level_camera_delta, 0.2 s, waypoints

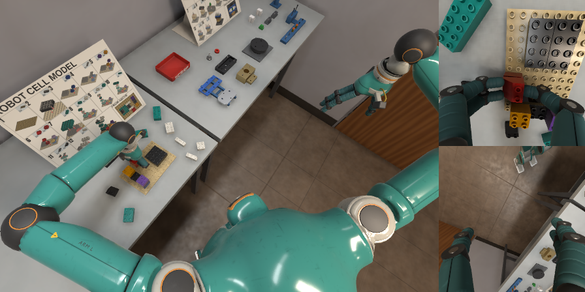R 464 531 411, 0 100 1, -100 0 8, 126, tips 0 -75 146, 12 74 147, -12 74 147. L -228 843 331, -6 100 4, 85 8 -52, 25, tips 0 23 129, 12 -19 131, -12 -19 131. Base. Camera 875, 11 89 44, 99 -12 0

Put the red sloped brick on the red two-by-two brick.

R500500500 L498501500500500500485t500481490i500518490m500518490
